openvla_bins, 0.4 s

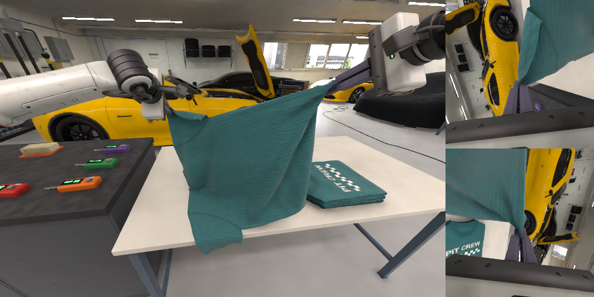R 299 -166 417, -17 3 99, -10 -100 2, 4. L -201 -140 544, -9 3 100, 6 100 -2, 3. Base. Head 7 29. Camera 539, 0 -88 -48

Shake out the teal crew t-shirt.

123 127 122 126 128 128 3 120 114 107 129 128 128 0 128 128 128 128 128
